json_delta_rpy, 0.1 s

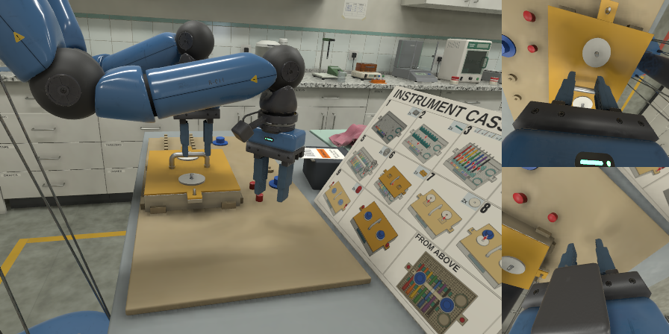R 579 -183 75, 0 0 -100, 69 -72 0, 38. L 451 -27 105, 0 -3 -100, -100 -3 0, 38. Base. Camera 394 -731 355, 23 90 -38, 97 -23 6

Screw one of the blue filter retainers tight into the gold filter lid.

{"right": {"position": {"x": 8.8, "y": 18.2, "z": -0.3}, "rotation": {"roll": -0.1, "pitch": 0.1, "yaw": 3.7}}, "left": {"position": {"x": 7.2, "y": 22.5, "z": -0.5}, "rotation": {"roll": 0.2, "pitch": 0.1, "yaw": 0.9}}}
